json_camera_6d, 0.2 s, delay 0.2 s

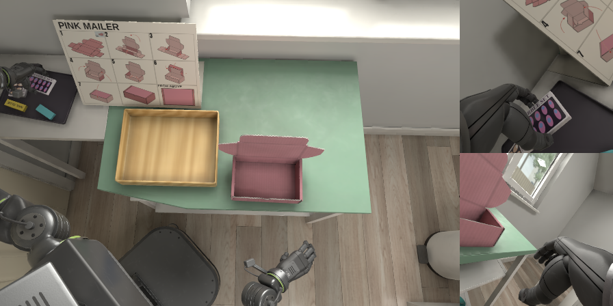R 194 284 937, 29 -10 95, 79 -53 -29, 55, tips 13 6 104, 17 73 105, 4 74 106, -11 74 102, -23 74 92. L -649 -237 1088, -1 29 96, -34 90 -27, 53, tips 13 -9 104, 20 -75 105, 5 -75 105, -8 -34 48, -18 -34 44. Base. Camera 1829, 0 -28 -96
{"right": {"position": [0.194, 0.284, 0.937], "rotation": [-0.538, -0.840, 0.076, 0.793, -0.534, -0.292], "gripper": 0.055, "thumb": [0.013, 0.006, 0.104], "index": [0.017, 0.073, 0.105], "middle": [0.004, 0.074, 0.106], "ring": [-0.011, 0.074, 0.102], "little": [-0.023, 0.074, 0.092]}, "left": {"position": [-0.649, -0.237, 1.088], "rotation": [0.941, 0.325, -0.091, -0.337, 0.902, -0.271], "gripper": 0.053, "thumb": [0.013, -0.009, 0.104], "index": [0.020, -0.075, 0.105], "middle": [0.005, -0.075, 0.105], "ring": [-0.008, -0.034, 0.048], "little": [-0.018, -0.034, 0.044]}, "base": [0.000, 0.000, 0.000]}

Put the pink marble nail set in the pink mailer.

{"right": {"position": [0.194, 0.283, 0.938], "rotation": [-0.537, -0.840, 0.075, 0.794, -0.534, -0.292], "gripper": 0.054, "thumb": [0.013, 0.006, 0.104], "index": [0.018, 0.073, 0.105], "middle": [0.004, 0.073, 0.106], "ring": [-0.011, 0.074, 0.102], "little": [-0.023, 0.075, 0.091]}, "left": {"position": [-0.581, -0.191, 1.039], "rotation": [0.869, 0.477, -0.128, -0.494, 0.834, -0.246], "gripper": 0.038, "thumb": [0.015, -0.031, 0.101], "index": [0.019, -0.062, 0.105], "middle": [0.005, -0.065, 0.104], "ring": [-0.008, -0.035, 0.047], "little": [-0.018, -0.035, 0.043]}, "base": [0.000, 0.000, 0.000]}
